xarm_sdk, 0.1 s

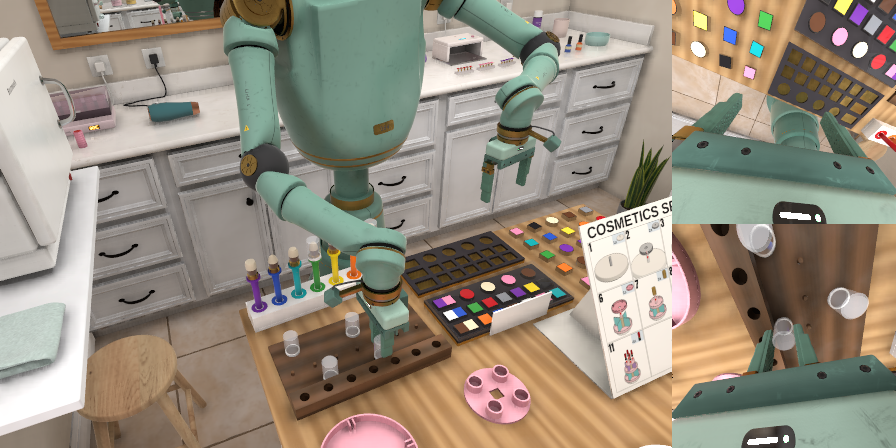R 483 -280 50, 0 0 -100, -98 19 0, 27. L 377 162 171, -1 0 -100, 0 -100 0, 110. Base. Camera 951 -650 713, -71 44 -55, 56 83 -6
right.set_servo_cartesian([483.4, -279.8, 49.5, 179.9, -0.1, -100.8])
right.set_gripper_position(212)
left.set_servo_cartesian([377.1, 162.3, 170.6, 179.8, 0.5, 0.0])
left.set_gripper_position(850)
base.move(0.0, 0.0, 0.0)

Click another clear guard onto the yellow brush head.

right.set_servo_cartesian([482.8, -280.1, 76.8, 179.9, -0.1, -100.8])
right.set_gripper_position(0)
left.set_servo_cartesian([376.9, 162.2, 170.7, 179.8, 0.4, 0.0])
base.move(0.1, 0.1, 0.0)
